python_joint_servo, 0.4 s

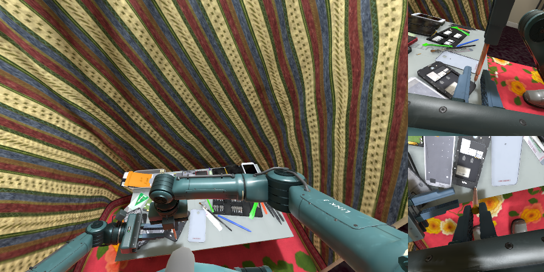R joints 58 3 -89 85 60 -87 82, 366 66 386, -3 0 -100, 0 -100 0, 12. L joints 17 35 -48 66 133 -65 62, 377 114 333, 0 -98 -21, -100 0 0, 17. Torso joints 13. Base. Camera 115 -10 954, 79 -9 -61, -12 -99 0
right.servo_j([1.010, 0.060, -1.550, 1.479, 1.043, -1.511, 1.429])
right.gripper.move(0.012)
left.servo_j([0.296, 0.618, -0.831, 1.153, 2.329, -1.143, 1.078])
left.gripper.move(0.017)
torso.move(0.013)
base.move(0.000, 0.000, 0.000)

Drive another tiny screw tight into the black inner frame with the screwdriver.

right.servo_j([1.025, 0.057, -1.536, 1.491, 1.060, -1.542, 1.435])
right.gripper.move(0.000)
left.servo_j([0.296, 0.618, -0.831, 1.154, 2.329, -1.142, 1.079])
